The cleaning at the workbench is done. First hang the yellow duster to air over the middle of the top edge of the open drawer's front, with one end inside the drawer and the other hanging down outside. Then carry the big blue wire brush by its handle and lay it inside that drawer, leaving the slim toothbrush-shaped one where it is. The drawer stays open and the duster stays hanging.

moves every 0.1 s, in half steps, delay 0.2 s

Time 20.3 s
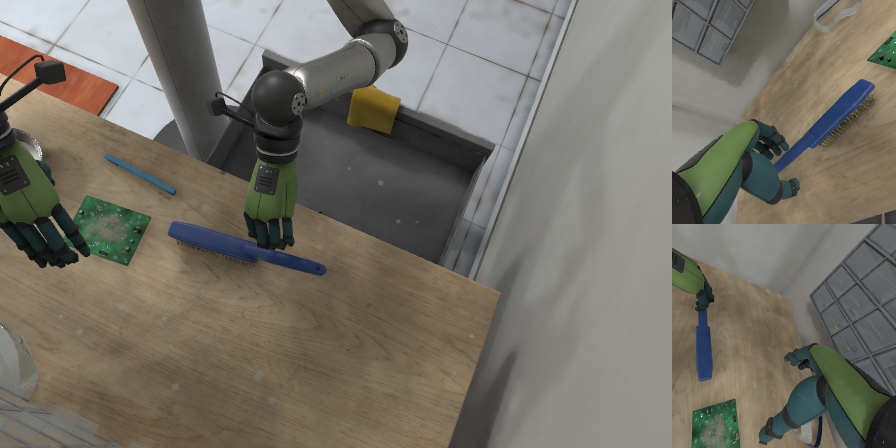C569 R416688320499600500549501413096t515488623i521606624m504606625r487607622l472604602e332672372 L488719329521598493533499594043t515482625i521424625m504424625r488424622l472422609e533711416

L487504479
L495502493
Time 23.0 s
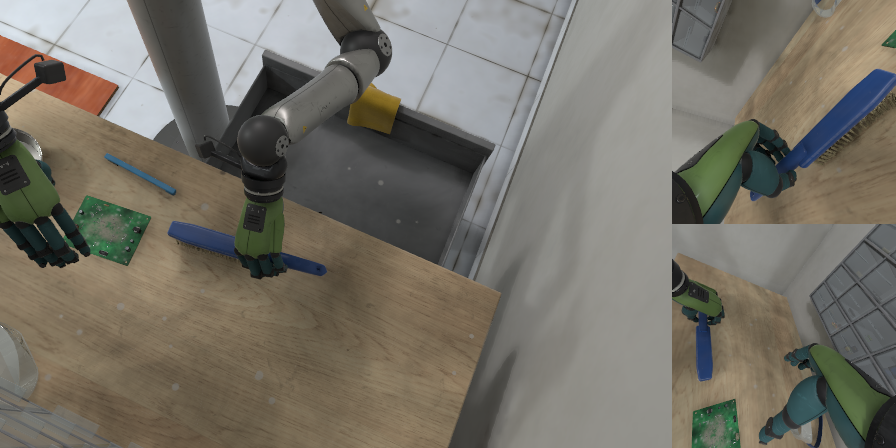C569 R416688320499600500549501413096t515488623i521606624m504606625r487607622l472604602e331672372 L485732321523597492532500595020t515471625i521436625m504436625r488438622l472437609e526716413

Lt500492498i500504499m500501499l501501500
Lt502476493i499513497m500503498r500503499
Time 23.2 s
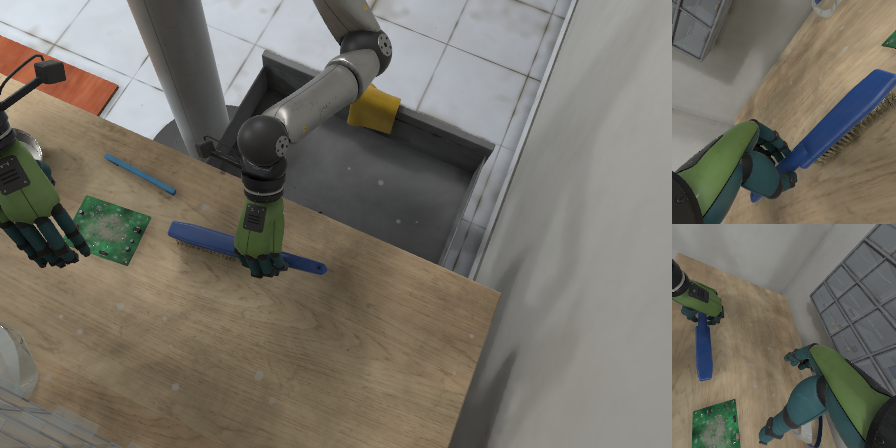C569 R416688320499600500549501413096t515488623i521606624m504606625r487607622l472604602e331672372 L485732321523597492532500595020t515473625i521437626m504438625r488438621l472440610e526716413

Lt504464485i499519493m500507496r500505498
Lt505463483i499521491m500511495r500505498
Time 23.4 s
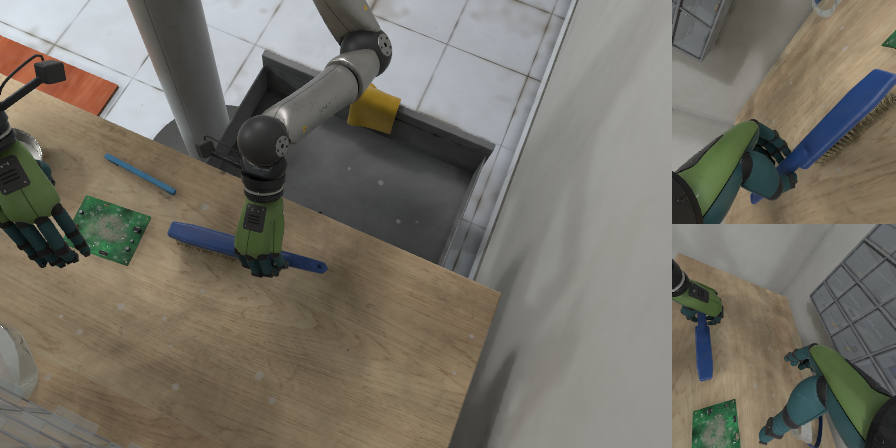C569 R416688320499600500549501413096t515488623i521606624m504606625r487607622l472604602e331672372 L485732321523597492532500595020t515473624i521437625m504439626r488437622l473443610e526716413

Li499522491m501512495l500501500
hold
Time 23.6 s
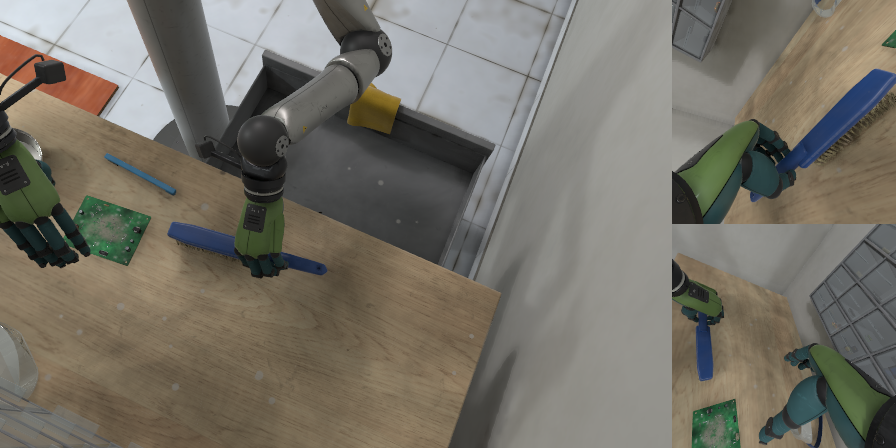C569 R416688320499600500549501413096t515488623i521606624m504606625r487607622l472604602e331672372 L485732321523597492532500595016t515469624i521438626m504438625r487438621l473441610e526716413

hold
hold
